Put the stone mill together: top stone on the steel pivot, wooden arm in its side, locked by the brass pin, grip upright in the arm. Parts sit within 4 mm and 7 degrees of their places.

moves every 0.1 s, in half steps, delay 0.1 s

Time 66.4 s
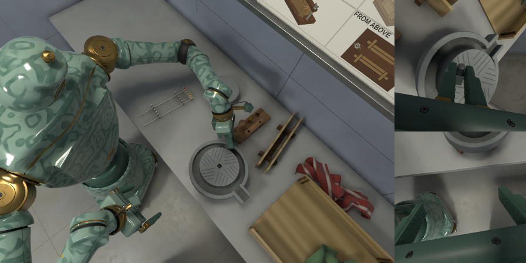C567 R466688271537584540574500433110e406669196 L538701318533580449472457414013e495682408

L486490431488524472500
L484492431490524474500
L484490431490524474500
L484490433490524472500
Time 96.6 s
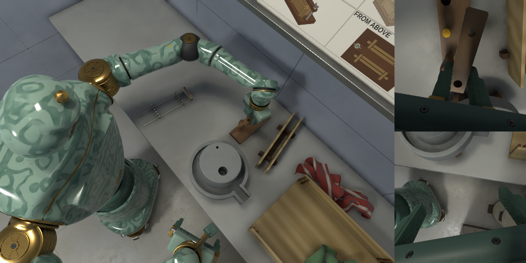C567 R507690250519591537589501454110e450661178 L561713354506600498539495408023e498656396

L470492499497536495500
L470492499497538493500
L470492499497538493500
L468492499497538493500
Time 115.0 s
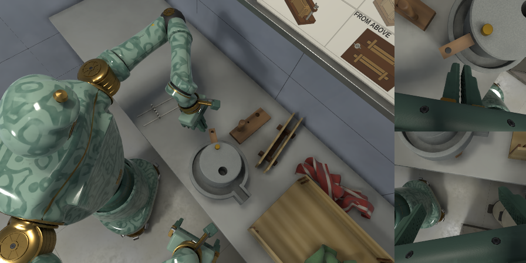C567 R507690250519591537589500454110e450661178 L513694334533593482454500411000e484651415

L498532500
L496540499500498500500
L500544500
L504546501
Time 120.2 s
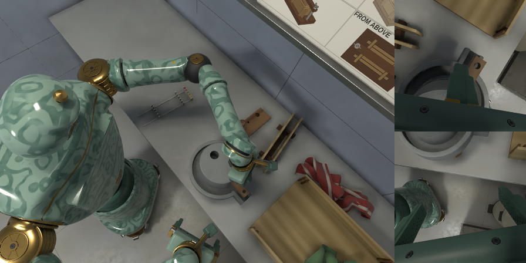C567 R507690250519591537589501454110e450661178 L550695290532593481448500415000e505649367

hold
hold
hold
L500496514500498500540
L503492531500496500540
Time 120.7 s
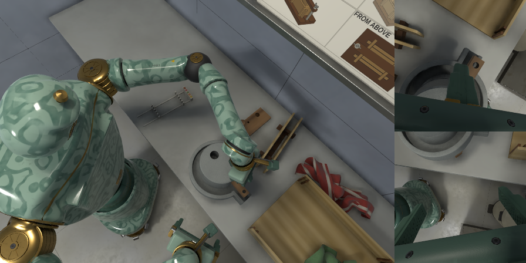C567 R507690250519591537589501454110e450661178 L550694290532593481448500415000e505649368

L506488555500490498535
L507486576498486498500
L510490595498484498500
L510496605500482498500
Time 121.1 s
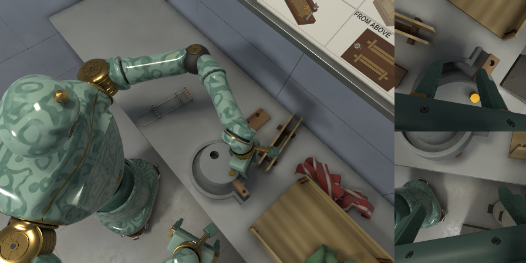C567 R507690250519591537589501454110e450661178 L552692303534592483455500411050e503648381

L510510607500480500500
L511522603500482500500
L510538597500482498500
L510550595500482498500
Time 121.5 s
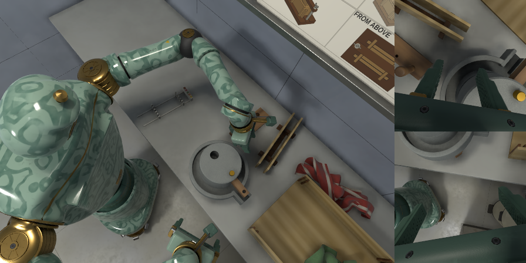C567 R507690250519591537589501454110e450661178 L554695326537592487468500405050e497652397

L509558590500484500500
L507562586500486500500
L506560580500486498500
L506552570500488498500
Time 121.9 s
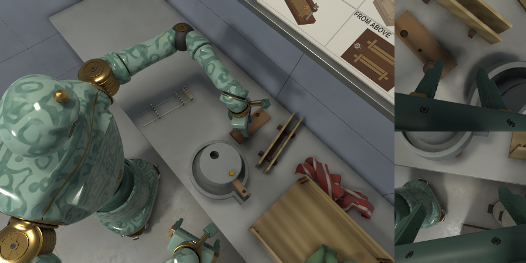C567 R507690250519591537589501454110e450661178 L556708345539592491479500402050e490658408

L504536551500490500500
L503522533500494500500
L500510514
hold
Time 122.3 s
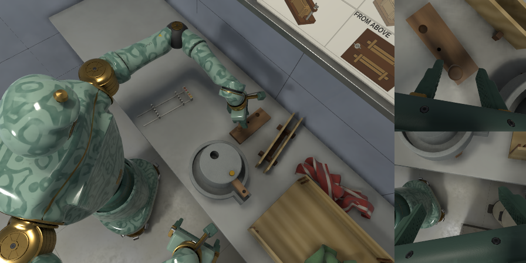C567 R507690250519591537589501454110e450661178 L557715355540591493485499401050e486661412

hold
hold
L498506500
L498518500502498500500
L498532500
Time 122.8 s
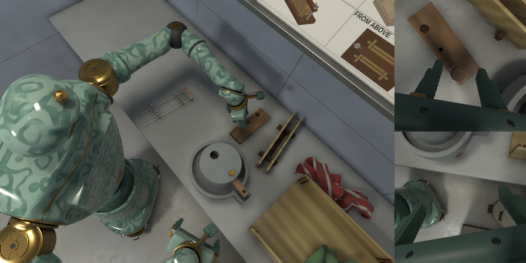C567 R507690250519591537589500454110e450661178 L557717355540591494485500401050e487662412

L498540500
L496542499
L498536500
L500524500
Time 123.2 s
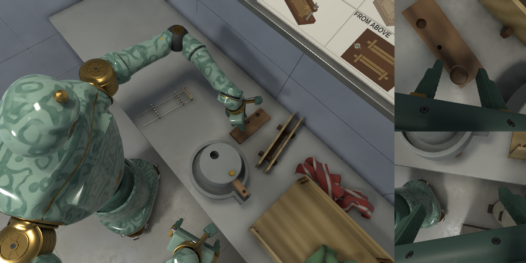C567 R507690250519591537589500454110e450661178 L556725355540592495486500401050e487665411

L498512502
L498504502
hold
hold
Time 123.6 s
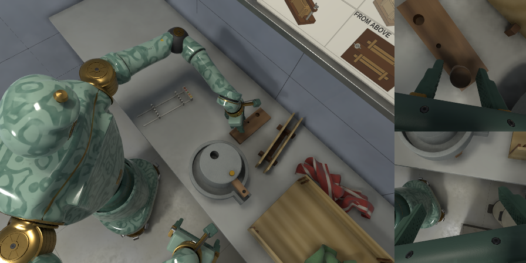C567 R507690250519591537589500454110e450661178 L556728355540592495486500401050e487666411

L500498498500500500460
L498498500500500500460
L498498500500500500460
L500498500500500498490
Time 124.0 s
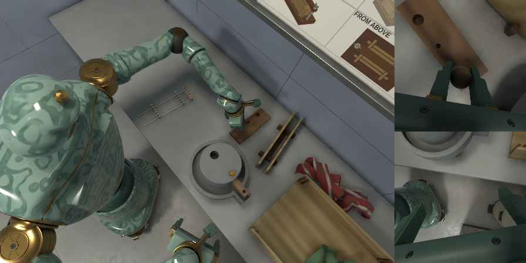C567 R507690250519591537589501454110e450661178 L556728355540592495486500401026e487666411

L500498500500500498490
L498492500500500500490e500490502
L498484500
L498468500
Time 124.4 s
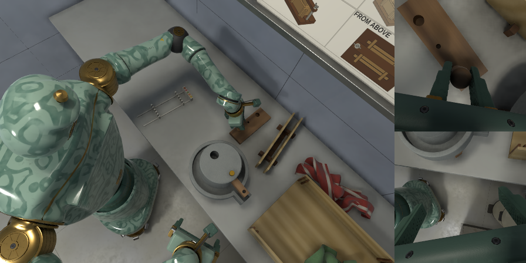C567 R507690250519591537589500454110e450661178 L556726355540591495486501401026e487665411

L498454500
L498436490500502500500
L496422475500504500500
L492416458500506500500
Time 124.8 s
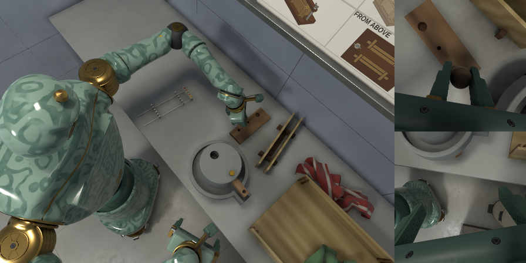C567 R507690250519591537589500454110e450661178 L556714352540591494484500401026e487660411

L488416444500506500500
L486414431500508502500
L487416429500510502500
L487414427500510500500
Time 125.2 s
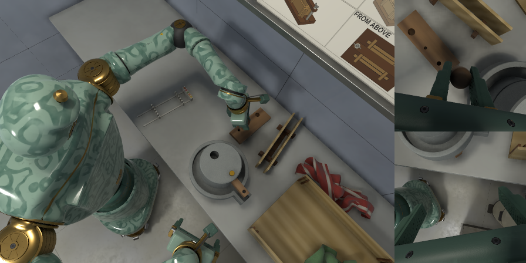C567 R507690250519591537589501454110e450661178 L554695338540591491478500402026e493652404

L485416425500510500500
L484424421500512500500
L483434414500512500500
L484452408500512500500
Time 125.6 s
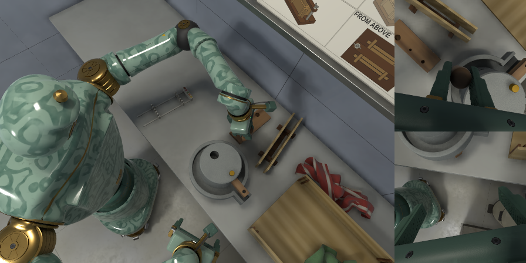C567 R507690250519591537589500454110e450661178 L550679321539592489470501405026e498642391

L482470406500512500500
L483486412500512500500
L485494425498510500500
L487500437498508500500
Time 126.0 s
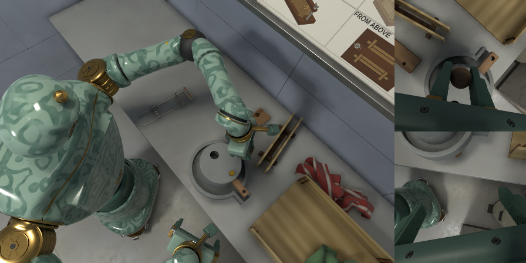C567 R507690250519591537589501454110e450661178 L547675302537592486462501407026e502639377

L488504448498508498500
L489506452500508498500
L490510456500506500500
L492518462500504500500
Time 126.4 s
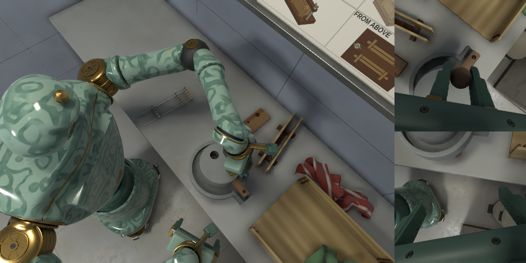C567 R507690250519591537589500454110e450661178 L545677291537592484458501409026e504639368

L493526469498504500500
L494530473498504500500
L493530477500504500500
L494524483
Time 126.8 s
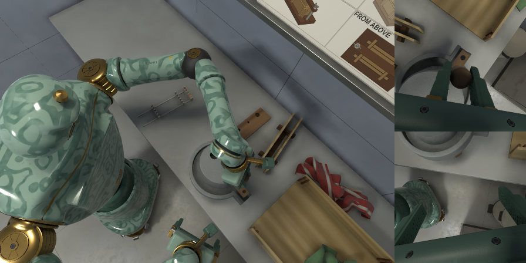C567 R507690250519591537589500454110e450661178 L544683285536592483455501411026e505643363

L498516490
hold
L498502500
hold
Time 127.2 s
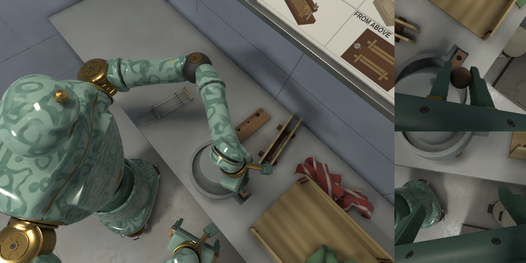C567 R507690250519591537589501454110e450661178 L544685284536592483455501411026e505644362

L498498500
hold
L507500495498502500500
L516504490498502502500
L522506487
L524508487498500502500
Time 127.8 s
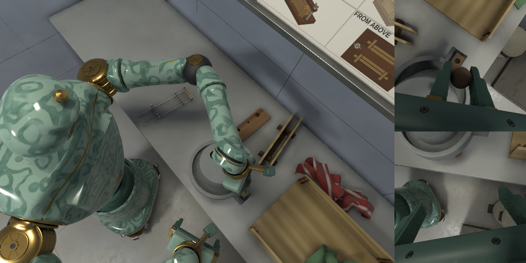C567 R507690250519591537589501454110e450661178 L547686282535592481454500411026e505645360

L518512491
L507516497
L502522500
L502524502
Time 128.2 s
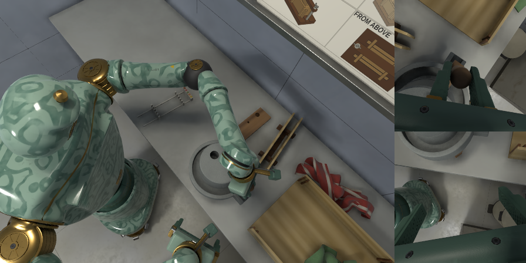C567 R507690250519591537589500454110e450661178 L550689280535592480454498411026e506647359

L501528504
L503532505
hold
L500528502
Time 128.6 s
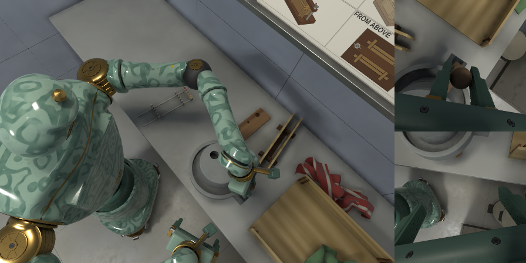C567 R507690250519591537589500454110e450661178 L550690281536591479454498411027e506648359

hold
hold
L500520500
L500514500
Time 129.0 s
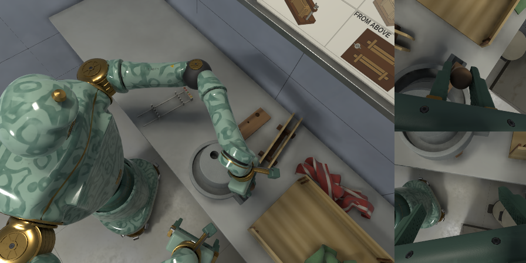C567 R507690250519591537589500454110e450661178 L550690281536591479454498411027e506648359

L498504500
L496496499
L494492497
L496488497
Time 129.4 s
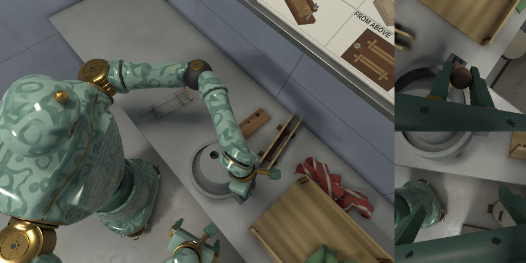C567 R507690250519591537589501454110e450661178 L550689281535592481454498411027e506647359

hold
L498496500
hold
hold
L500500502501500496500
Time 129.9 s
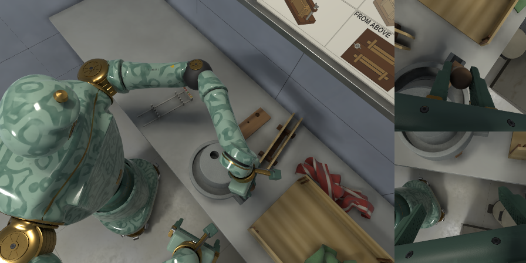C567 R507690250519591537589500454110e450661178 L550688280535592481454499411027e505647358

L502502502503500492500
L502502502503500492500
L500504500503498494500
L500508502
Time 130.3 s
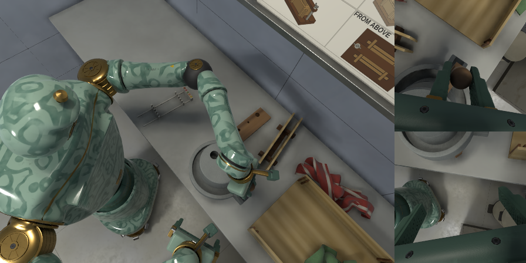C567 R507690250519591537589500454110e450661178 L550689281539590483455502411027e505647358

L498510502
L498508502
L498504500
L498502500
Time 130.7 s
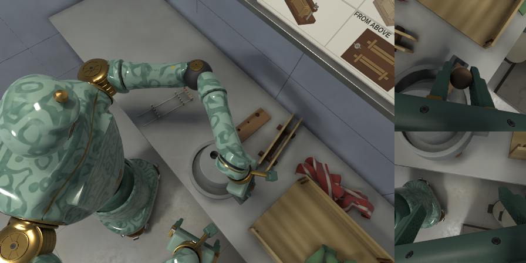C567 R507690250519591537589501454110e450661178 L550691281539590483455503411027e506648358

hold
hold
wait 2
L500504500
L500510500
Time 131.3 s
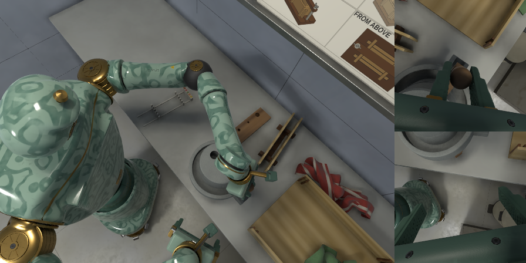C567 R507690250519591537589500454110e450661178 L550692281539590483455503411027e506648358

L500512502
L501512504
L501508504
L502504502
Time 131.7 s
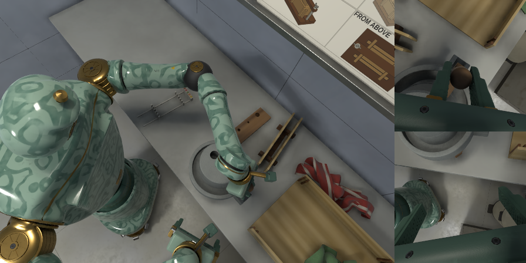C567 R507690250519591537589501454110e450661178 L550694281539590483455503411027e506649359

L502500500500502500500
L500500500
hold
hold
L498500502500500500533
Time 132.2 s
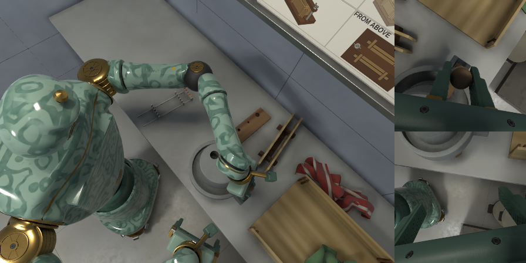C567 R507690250519591537589500454110e450661178 L551694281539590483454503411027e506650359

hold
L500498500
hold
L498496500
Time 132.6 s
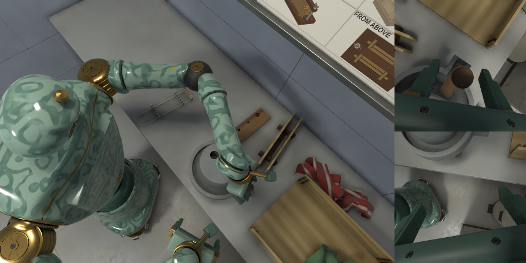C567 R507690250519591537589501454110e450661178 L551695281539590483454503411060e506650359

L498492502
L500480502
L500466500
L496456499
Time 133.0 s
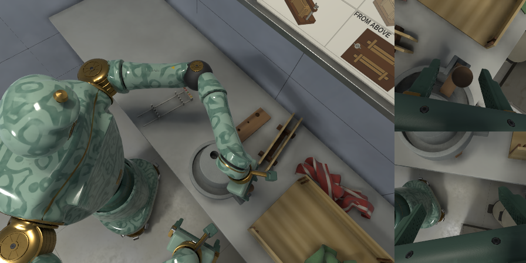C567 R507690250519591537589501454110e450661178 L551692282539590483454503411060e506647359

L491448503
L487456506
L480468509
L472478512
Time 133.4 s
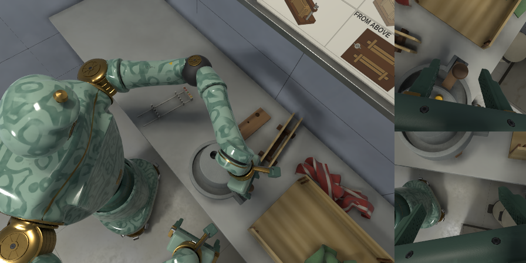C567 R507690250519591537589500454110e450661178 L549682282539590483454503411060e505642360

L463482515
L450480521
L437474527
L426472531
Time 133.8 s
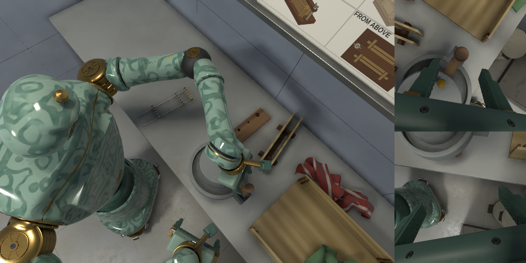C567 R507690250519591537589501454110e450661178 L540678286539590482454503411060e504638367

L424472533500500500500
L435476529
L453484519
L472490510
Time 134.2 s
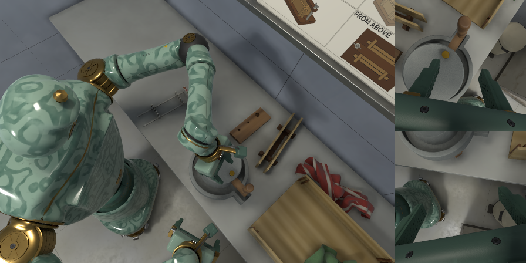C567 R507690250519591537589501454110e450661178 L525673292540590482454503411060e502634373

L489496504
hold
hold
hold
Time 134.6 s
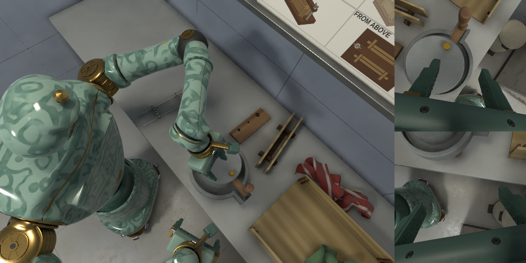C567 R507690250519591537589501454110e450661178 L523672293539590482454503411060e501634374

hold
hold
hold
hold
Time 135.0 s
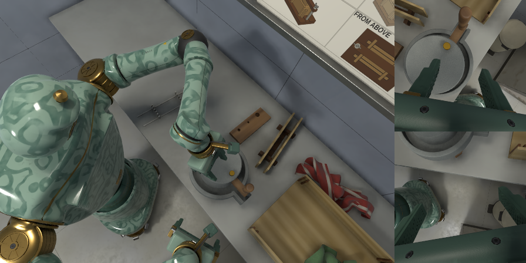C567 R507690250519591537589500454110e450661178 L523672293539590482454503411060e501634374

hold
hold
hold
hold
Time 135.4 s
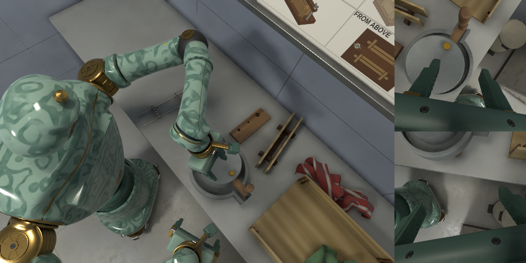C567 R507690250519591537589500454110e450661178 L523672293539590482454503411060e501634374

done
